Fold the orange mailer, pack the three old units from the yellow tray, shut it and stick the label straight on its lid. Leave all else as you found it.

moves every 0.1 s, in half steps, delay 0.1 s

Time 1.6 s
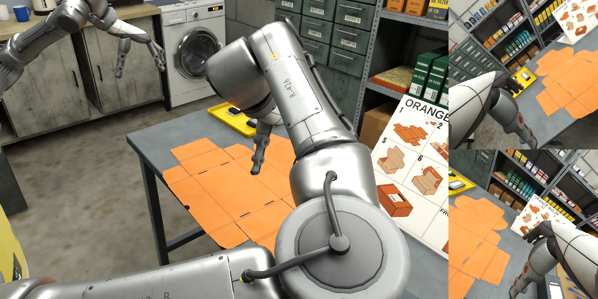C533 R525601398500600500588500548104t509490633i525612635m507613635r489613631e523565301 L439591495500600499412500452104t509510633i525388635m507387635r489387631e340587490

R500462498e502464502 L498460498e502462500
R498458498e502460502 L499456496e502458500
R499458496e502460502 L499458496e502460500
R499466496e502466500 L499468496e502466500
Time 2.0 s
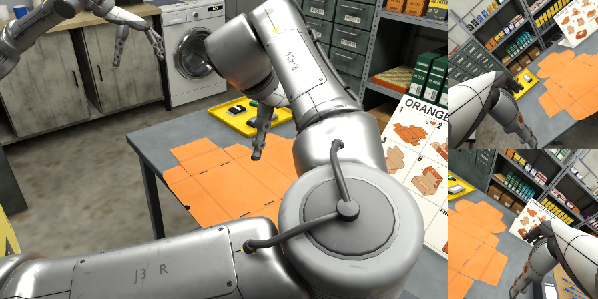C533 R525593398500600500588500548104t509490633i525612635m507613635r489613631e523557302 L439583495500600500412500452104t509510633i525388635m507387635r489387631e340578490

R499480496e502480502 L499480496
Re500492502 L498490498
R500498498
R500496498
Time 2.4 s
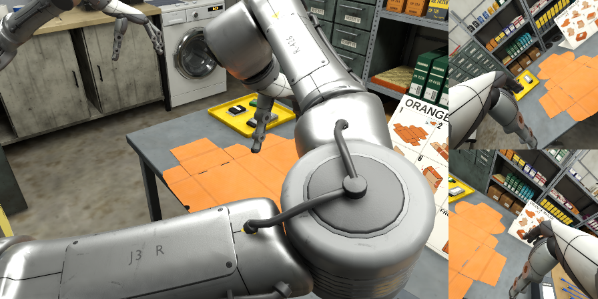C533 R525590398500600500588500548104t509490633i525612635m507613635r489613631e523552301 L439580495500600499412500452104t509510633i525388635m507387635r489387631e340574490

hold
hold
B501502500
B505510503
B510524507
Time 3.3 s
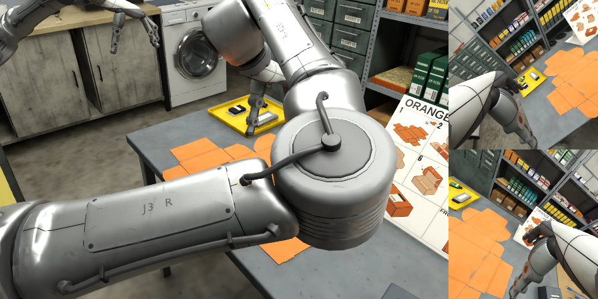C533 R522590417500600500586500551104t509490633i525612635m507613635r489613631e522552321 L433579512500600500414500449104t509510633i525388635m507387635r489387631e335574504

B519542512
B514531509
B507516504
hold
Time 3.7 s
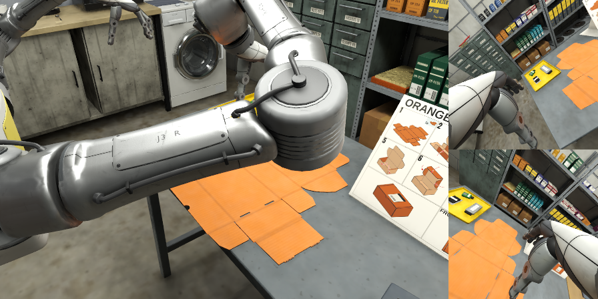C533 R518590443500600499584501554104t509490633i525612635m507613635r489613631e521551345 L426580535500600499416499446104t509510633i525388635m507387635r489387631e327574522

hold
hold
hold
hold
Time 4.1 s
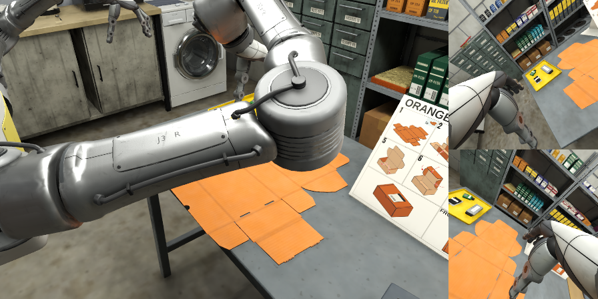C533 R517589443500600500584500554104t509490633i525612635m507613635r489613631e521551348 L425579534500600500416500446104t509510633i525388635m507387635r489387631e326574523

hold
hold
hold
hold
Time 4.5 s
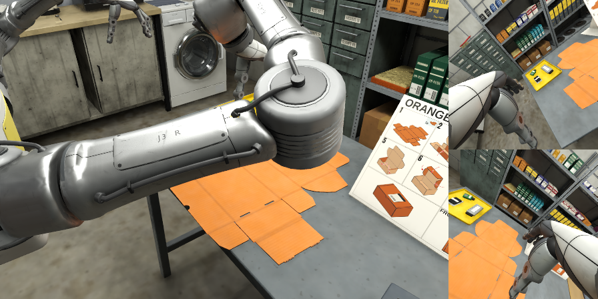C533 R517589443500600500584500554104t509490633i525612635m507613635r489613631e521551348 L425579535500600500416500446104t509510633i525388635m507387635r489387631e326574524

hold
Li498500500m499509500r500503500
Li496500500m499532493r499526500
Li493500500m499556471r499558481
Li494500500m501549453r500561454
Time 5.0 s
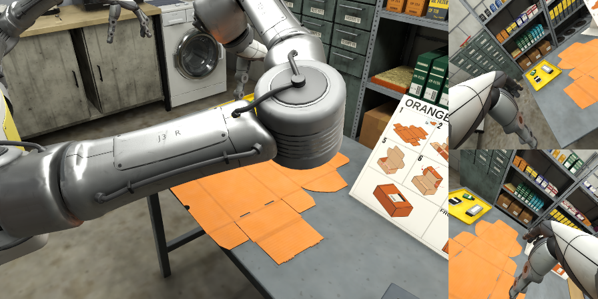C533 R517589443500600500584500554104t509490633i525612635m507613635r489613631e521551348 L425579535500600500416500446094t509510633i522387635m505413631r488407632e326574524

Lm503527457r501535447
Lm502508477r501510467
Lm500502492r501502488
Lm500501497r501500494
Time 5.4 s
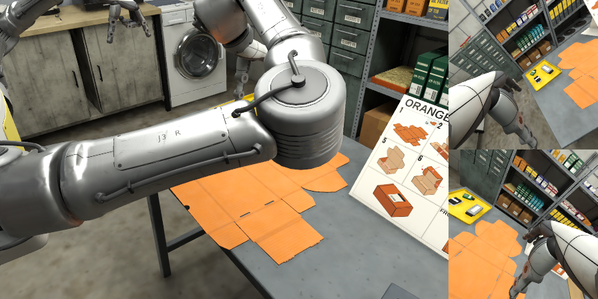C533 R517589443500600500584500554104t509490633i525612635m507613635r489613631e521551348 L425579535500600500416500446074t509510633i517388634m507453582r489457577e326574523

hold
Ri499500500m500495500r500499500 Lm500500499
Ri496500500m499469495r499481501 Lr500500499
Ri494500500m499443473r499449488
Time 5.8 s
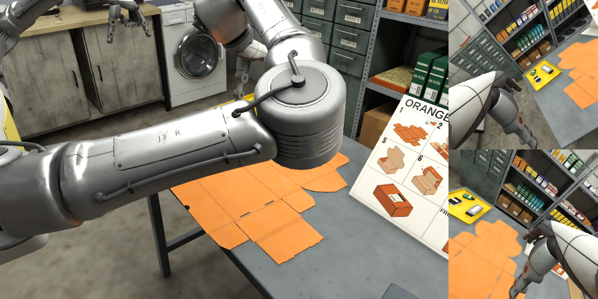C533 R517589443500600500584500554100t509490633i523612635m506600635r488607632e521551348 L425579535500600500416500446074t509510633i517388634m507453580r489456572e326574523

Ri493500499m500447455r500436456
Rm500472455r501456447
Rm501492478r502485461
Rr501498485
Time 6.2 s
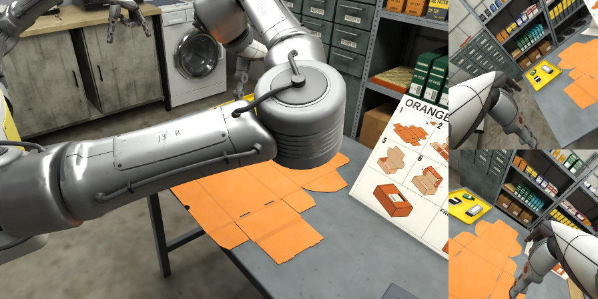C533 R517589443500600500584500554072t509490633i517608636m506548586r488543583e521551348 L425579535500600500416500446074t509510633i517388634m507453580r489456572e326574523

Rm501499496r501500493
Rm500500495r500501495
R496500501
R492502503501498504500m500500499
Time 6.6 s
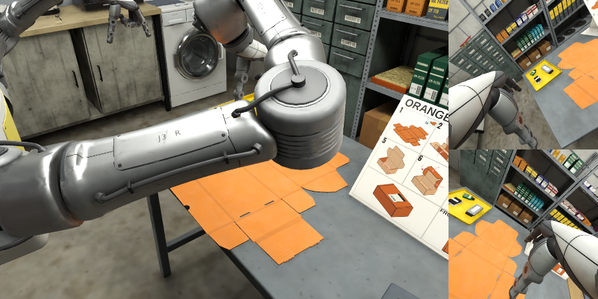C533 R517589443500600500584500554071t509490633i516608636m506547580r489543571e521551348 L425579535500600500416500446074t509510633i517388634m507453580r489456572e326574523

R483506506503498508500e503508492
R473512506506496515500e504508486
R462516509509494521500e504510484
R454516512512494530500e504514482
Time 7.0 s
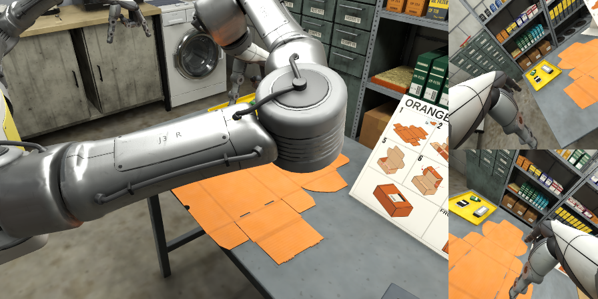C533 R512592445489599504582507557071t509490633i516608636m507547580r489543571e521553346 L425579535500600500416500446074t509510633i517388634m507453580r489456572e326574523

R444514514515494536500e505516480
R435508515520494543500e505520476
R429500517523498552500e506522473
R427490518524500558500e506526471
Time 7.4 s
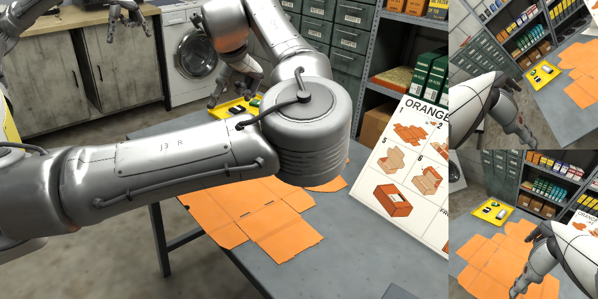C533 R500593448464592514577521561071t509490633i516608636m507547580r489543571e522555344 L425579535500600500416500446074t509510633i517388634m507453580r489456572e326574524

R427476520527504566500e506532469
R434460523530512573500e505530466
R450442523531518581500e506534458
R474426527532526587500e503534460
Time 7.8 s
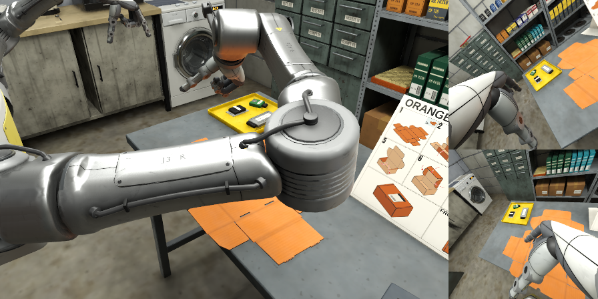C533 R483584454424553536562546563071t509490633i516608636m507547580r489543571e523561336 L425579535500600500416500446074t509510633i517388634m507453580r489456572e326574523

R506416527532534591500e502534458
R539414526529542595500e500536458
R573416524525548598500e502540458
R594424521521548598500e500540468
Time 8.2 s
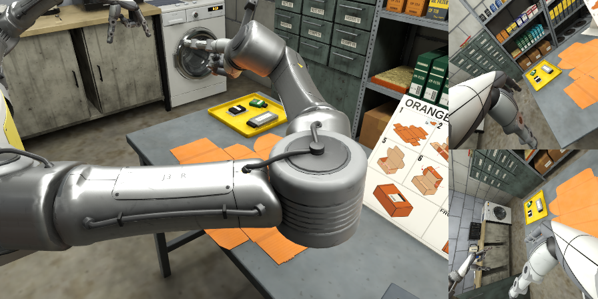C533 R488566460421497561544566561071t509490633i516608636m507547580r489543571e523565330 L425579535500600500416500446074t509510633i517388634m507453580r489456572e326574524

R599436518515544595500e501536476
R588452518510534592500e501540492
R578460519506526590500e502534502
R574476520502520589500e499534508
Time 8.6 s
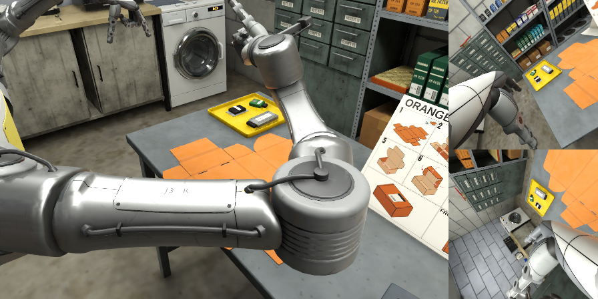C533 R510551465461448576509580559071t509490633i516608636m507547580r489543571e523570326 L425579535500600500416500446074t509510633i517388634m507453580r489456572e326574523

R576494521500518589500e502534512
R576518521496518588500e500538512
R570542520490516587500e500534512
R562560521486514587500e498532514
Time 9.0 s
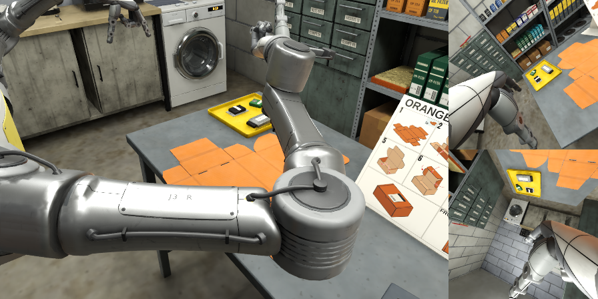C533 R531553469514442580460571558071t509490633i516608636m507547580r489543571e523578329 L425579535500600500416500446074t509510633i517388634m507453580r489456572e326574523

R548576521482512584500e498532512
R532592518479510582500e499530510
R508600515477504580500e498526512
R496604512475504577500e498522512
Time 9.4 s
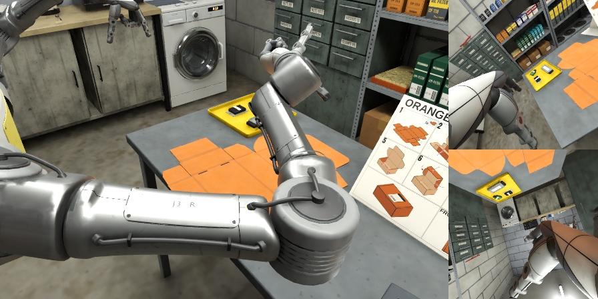C533 R541573473546474585428544553071t509490633i516608636m507547580r489543571e523584332 L425579535500600500416500446074t509510633i517388634m507453580r489456572e326574523

R485606506471502577500e497520504
R485614490465504578500e498516498
R493620465459510579500e498506482
R501626434450516582500e498502469
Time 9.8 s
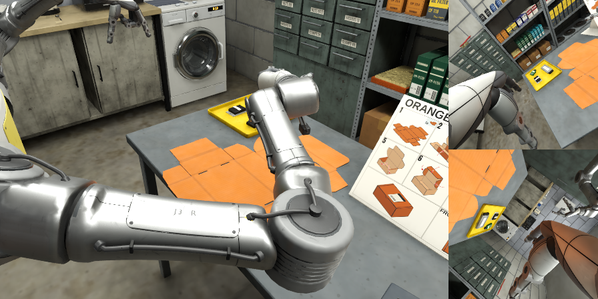C533 R539596472551516584414513550071t509490633i516608636m507547580r489543571e523588332 L425579535500600500416500446074t509510633i517388634m507453580r489456572e326574523

R503624406444520585500e496502455
R497608389442522583500e495502451
R489588386445522575500e494502455
R482566393451518566500e495498463
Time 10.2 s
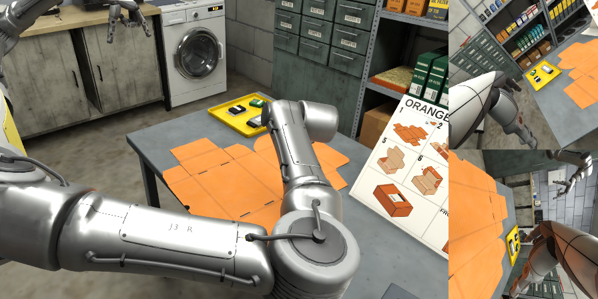C533 R539624450534573559424484563071t509490633i516608636m507547580r489543571e522589323 L425579535500600500416500446074t509510633i517388634m507453580r489456572e326574523

R477548404456516559500e494498467
R473532418461512549500e494498471
R475520430468510542500e495498477
R478512442475508533500e497498481
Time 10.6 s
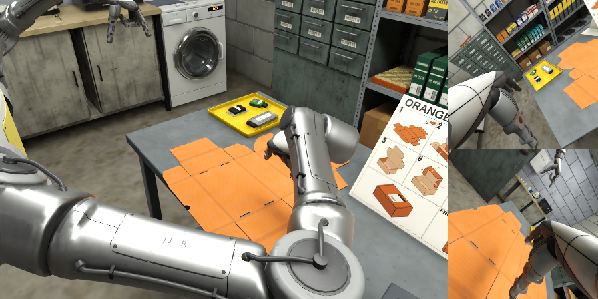C533 R532635428500596529442476578071t509490633i516608636m507547580r489543571e520588314 L425579535500600500416500446074t509510633i517388634m507453580r489456572e326574523

R482506457481506524500e498498488
R486502472486502516500
R494500485493500509500
R497500495
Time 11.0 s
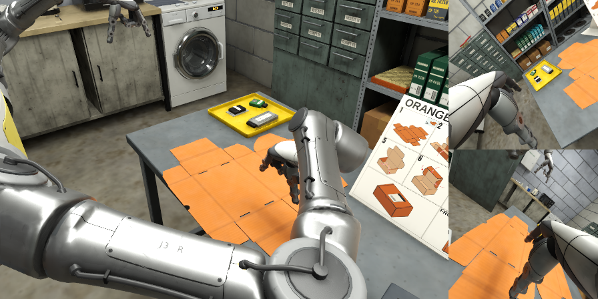C533 R528636420488597520447477582071t509490633i516608636m507547580r489543571e520588311 L425579535500600500416500446074t509510633i517388634m507453580r489456572e326574523

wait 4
R496498501
hold
R496498501
hold
hold
hold
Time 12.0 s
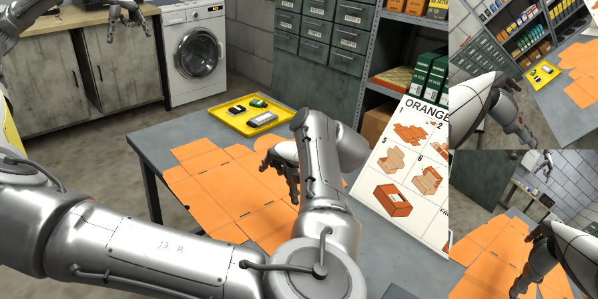C533 R528636420488597519447477582071t509490633i516608636m507547580r489543571e519588311 L425579535500600500416500446074t509510633i517388634m507453580r489456572e326574523

R507510507t501505501i500499500 L506512497500506498500t501495501i500508501
R520524517t501508501i500496500 L517524492500514498500t501492501i499511501
R539542528498502500500t502510500i500494499 L534538487499522496500t502490501i500512501
R552554535t502510500i500496499 L547550480499530494500t502490500i500510500
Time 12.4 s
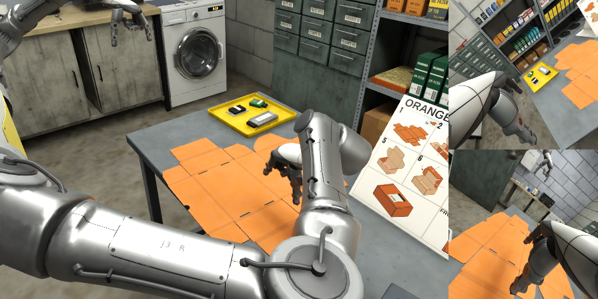C533 R531640422487597519447477582061t510497634i516601637m507547580r489543571e520590314 L428582533501600500412500452062t510503634i516398635m507453580r489456572e327576524

R555560538t502510499i500497498 L554558477499534494500t502491499i500510496
R554558536t502510496i500495499 L556560477499536494500t502491496i500510492
R542546530t503510492i500493495 L556560475499536494500t502491493i500510490
R528530520t503510490i500491492 L556562475497536494500t502491491i499504495
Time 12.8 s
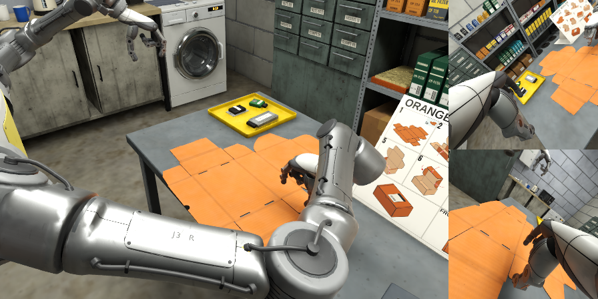C533 R544653431487597519448477582041t513513630i516593634m507547580r489543571e520599330 L442596528504600498402504479039t513488630i517414627m507453580r489456572e336588526

R513514510t502507493i500491490 L556560475497536492500t502491492i500504496
Rt501503497i500496495 L556560475499536492500t501497496i500504498
Ri500495496 L556560475499536492500t500499498
Rt500500499i500496498 L556560477499534494500t500500499
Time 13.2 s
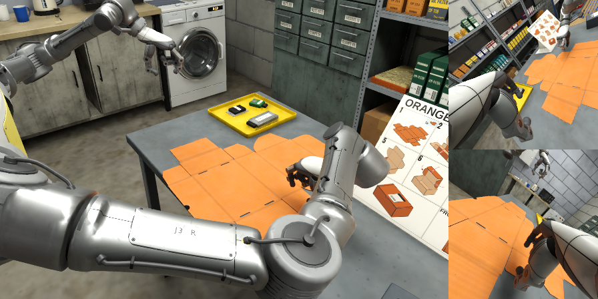C533 R546655432488597519448478582030t514519623i517584625m507547580r489543571e520600333 L455609522508600495400508506030t514482623i517419624m507453580r489456572e346600526

L558560478499534494500t500498500
Rt500502500 L556560477499536494500t499500502i500502499
Rt500502501i501496499m500500499 L556560475499536492500t500496501i501505499m500500498r500500498e566552487
Rt500501500i500499500m500499500 L556560475499534492500t500498499i500499500m500500501r500500499
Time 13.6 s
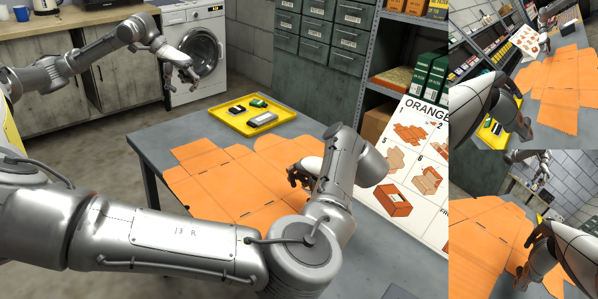C533 R546655432488598519448478582027t515520623i517580623m507547580r489543571e520600333 L468622517510599492406512531027t514481624i517422623m507453580r489456571e359609525

Ri500499500m500499500 L558560476497534494500t500498499i500501500m499500500
Ri499502501m500500501 L558560478499536494500t500500499i499497501m500500501r500500501
Rm500501500 L558558478499536492500
Ri500501500 L558558478499536492500i500498500
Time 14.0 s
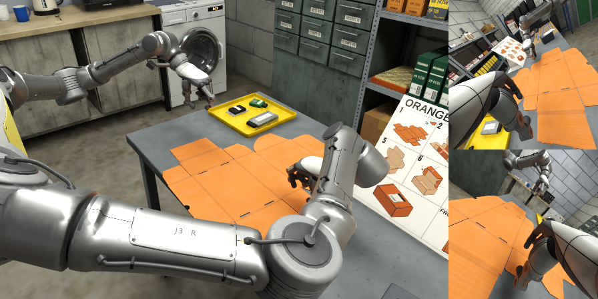C533 R547655432488598519448478582027t515520622i517580624m507547580r489543571e520600333 L480634512512599488416516552026t515479622i517421624m506453580r489456571e370615522

L556558477499534494500
L556558475501534494500
L556558475501534494500
L553554479499532494500
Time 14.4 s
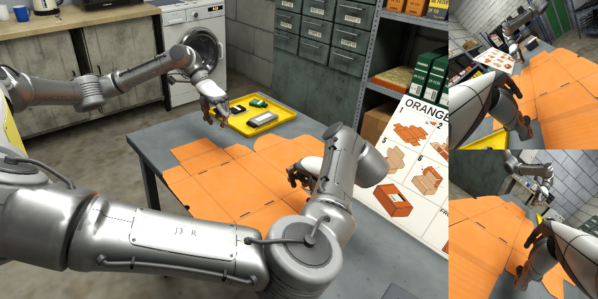C533 R546655432488598519448478582027t515520622i517580623m507547580r489543571e520600333 L494648506512598483436521574027t515479622i517419623m507453580r489456571e391620516

L541542483499524494500
L526528489501516496500
L511512495502508498500
L502502498
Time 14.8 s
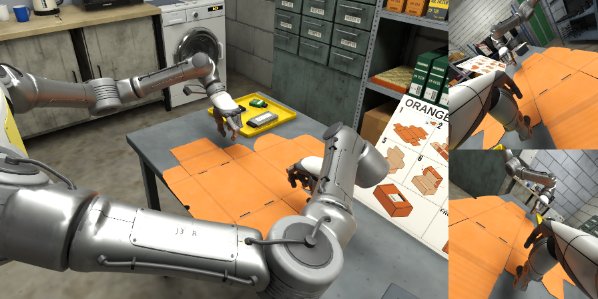C533 R547655432488598519448478582027t515520622i517580623m507547580r489543571e520600333 L501655503512597481447523582027t515479622i517419623m507453580r489456571e400620512

hold
hold
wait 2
L495498503
hold
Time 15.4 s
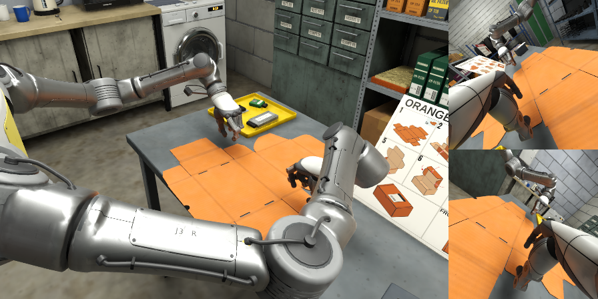C533 R547655432488597519448478582027t515520622i517580623m507547580r489543571e520600333 L501655503512597481447522582027t515479622i517419623m507453580r489456571e401620512

L496500501
hold
hold
hold
Le502476512
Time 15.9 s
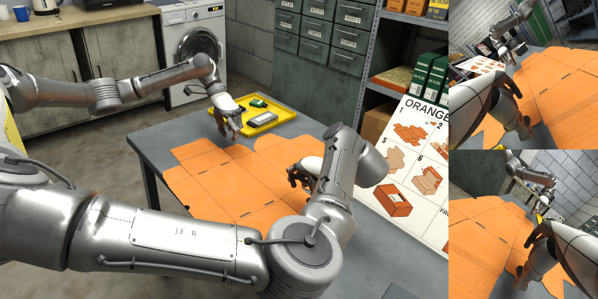C533 R546655432488597519448478582027t515520622i517580623m507547580r489543571e520600333 L501655503512597481447522582027t515479622i517419623m507453580r489456571e401620512

Le496452528
Le496442530
Le500442526
Le505440523
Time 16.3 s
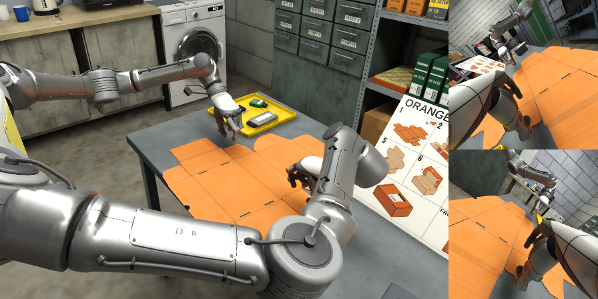C533 R546655432488597519448478582027t515520622i517580623m507547580r489543571e520600333 L501655503512598481447522582027t515479622i517419623m507453580r489456571e399609518

Le508444517
Le511452512
hold
hold
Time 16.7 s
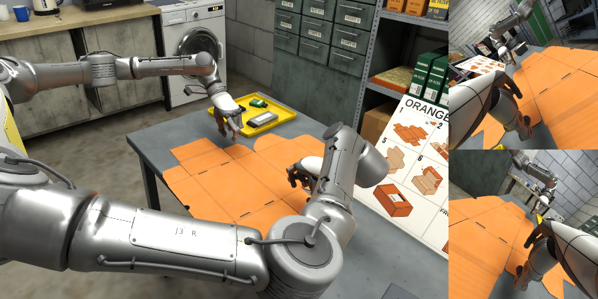C533 R547655432488597519448478582027t515520622i517580623m507547580r489543571e520600333 L501655503512598481447522582027t515479622i517419623m507453580r489456571e399600521

hold
R498510500e499502506 L498512500
R498524500e499508510 L498526502
R498536502 L498536502
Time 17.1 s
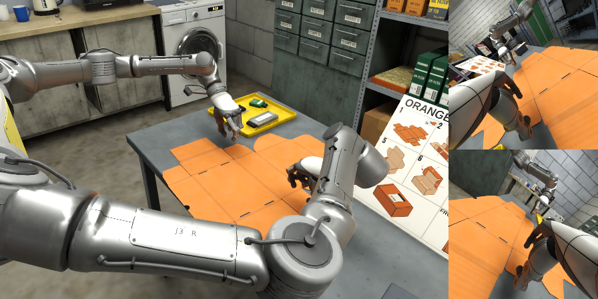C533 R547656432488598519448478582027t515520622i517580623m507547580r489543571e520600333 L501656503512597481447522582027t515479622i517419623m507453580r489456571e399600521

R496540501 L498540502
R496534501 L498534500
R498524502 L498524500
R498514500 L498514502
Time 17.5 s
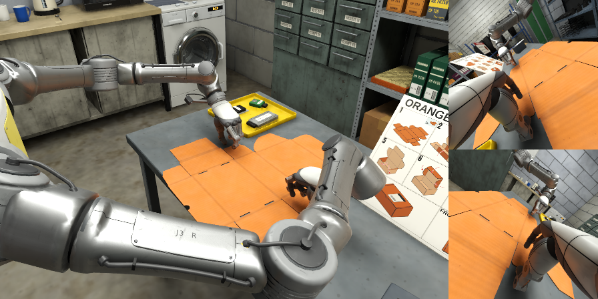C533 R547664432488597519448478582027t515520622i517580623m507547580r489543571e519604334 L501664504512597481447522582027t515479622i517419623m507453580r489456571e400604519

R496508499 L498508502
L498504500
Rt500500501
hold
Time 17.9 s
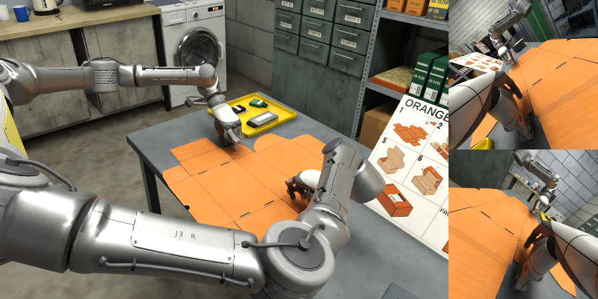C533 R547665432488598518448478582026t515521622i517580623m507547580r489543571e519605335 L501666504512598482447522582026t515479622i517419623m507453580r489456571e401605519

hold
R493502505 L499500496t500501501
R491500509 L501498494
R488498513t500499501 L503498490t500501501
R488498514 L506498487
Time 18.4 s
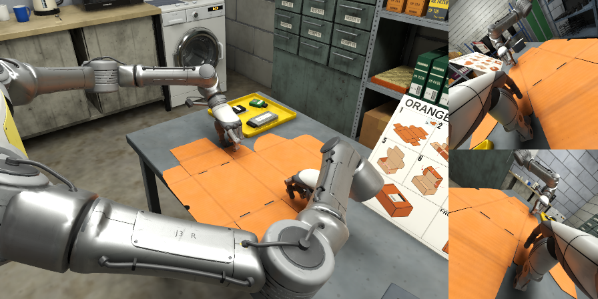C533 R546665433488598518448478582027t515521622i517580623m507547580r489543571e519605336 L502665502512598481447522582027t515479622i517419623m507453580r489456571e401605519

R488500513 L506498487t500501500
R490500511 L506498489
R491498509 L505496491t501497500
R493494507t501505501 L503492494t501494500
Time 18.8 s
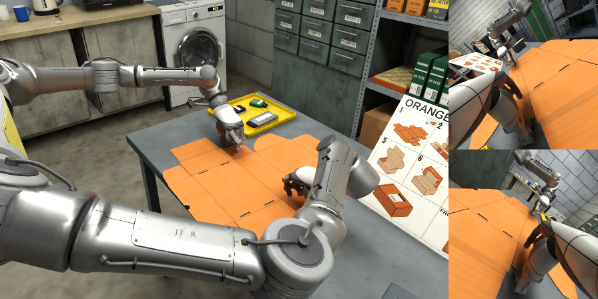C533 R545665435488598518448478583032t514515623i517580623m507547580r489543571e519605336 L503665501512598482447522582033t514486623i517419623m507453580r489456571e402605518

R495488505t501507500 L501488496t502492499
R493482505t502509500 L501482496498502498500t502490499e508488499
R491478505504500503500t502510499 L501480494496502497500t502489498
R491476507506500503500t502512498 L501478492495500495500t502488498
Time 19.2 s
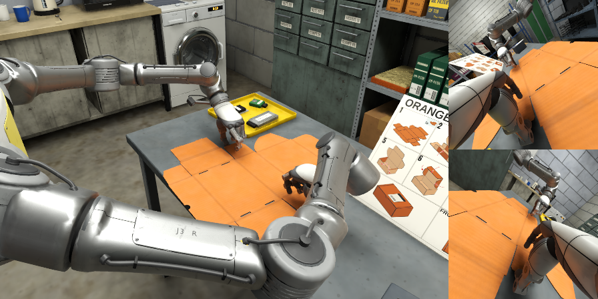C533 R545662435488597519448477583033t514514624i517580623m507547580r489543571e519603336 L503662500513597481448523582033t514485623i517419623m507453580r489456571e401603519

R491476509511498506500t502513498 L501476490489500492500t502487498
R490472511515498510500t503514497 L501474490485502490500t503486498
R488470514518500513500t503516497 L504472488481502489500t503485498
R485470518520500513500t503516497e496512501 L506472483478500487500t503485498
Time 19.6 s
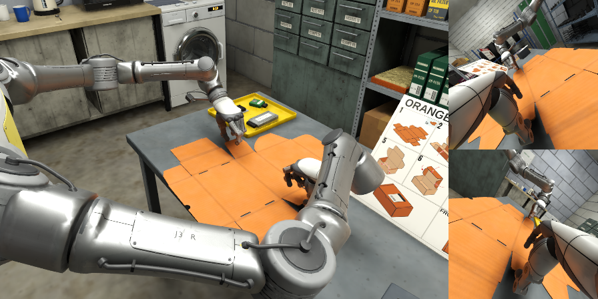C533 R544657436484595526450469581033t514515623i517580623m507547580r489543571e519604335 L504656500517595474449531580032t514484622i517419623m507453580r489456571e400604519

R481472524524498515500t503517497e495518507 L511474477476500485500t503485498
R478476527526498518500t503517498 L512480473474502484500t503485499
R474486531526498518500 L514488470474502484500
R473492533524500515500 L517492468474500486500t501496502
